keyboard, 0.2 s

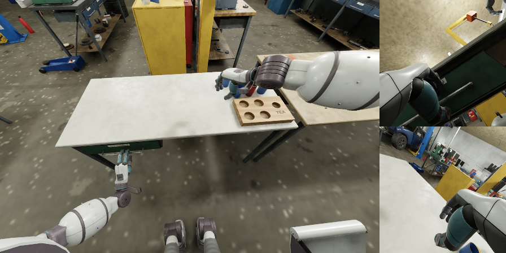R 168 438 496, -10 98 19, -49 -21 84, 41, tips 21 27 153, 30 88 154, 6 89 154. L -398 785 297, -9 27 96, 2 96 -27, 41, tips 21 -27 153, 30 -89 155, 6 -88 154. Base. Camera 1444, 0 84 55, 100 0 0

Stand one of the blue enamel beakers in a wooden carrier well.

R> x1 L> d2 s18 x1
